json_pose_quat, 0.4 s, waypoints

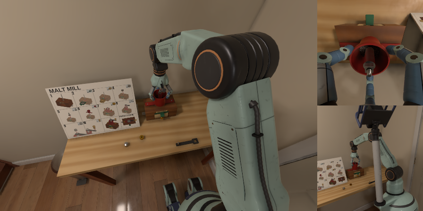R 528 97 964, -1 -1 -100, 49 87 -1, 76, tips 0 -46 146, 38 23 146, -41 23 146. Base. Camera 51 196 1458, 62 -12 -77, -19 -98 0
{"arm": {"position": [0.528, 0.097, 0.964], "rotation": [0.003, -0.253, -0.967, 0.004], "gripper": 0.076, "thumb": [0.000, -0.046, 0.146], "index": [0.038, 0.023, 0.146], "middle": [-0.041, 0.023, 0.146]}, "base": [0.000, 0.000, 0.000]}

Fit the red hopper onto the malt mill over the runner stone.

{"arm": {"position": [0.526, 0.097, 0.956], "gripper": 0.039, "thumb": [0.000, -0.036, 0.144], "index": [0.024, 0.015, 0.143], "middle": [-0.026, 0.015, 0.143]}}
